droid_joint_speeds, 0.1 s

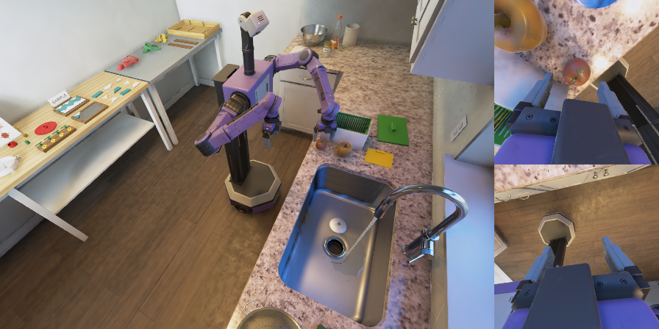R joints 158 90 55 132 -5 -150 108, 323 -335 1160, 0 0 -100, 0 -100 0, 94. L joints 118 -8 47 68 -20 -77 15, 532 -54 994, 0 0 -100, -87 -50 0, 88. Torso joints 791. Base. Camera 635 -1089 1945, -34 55 -76, 89 45 -7

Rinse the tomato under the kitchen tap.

[0.01, 0.03, 0.00, 0.02, 0.02, -0.04, 0.03, 0.00, -0.21, -0.07, -0.09, -0.03, -0.17, 0.23, -0.03, 0.07, 0.003, 0.000, 0.000, 0.00]
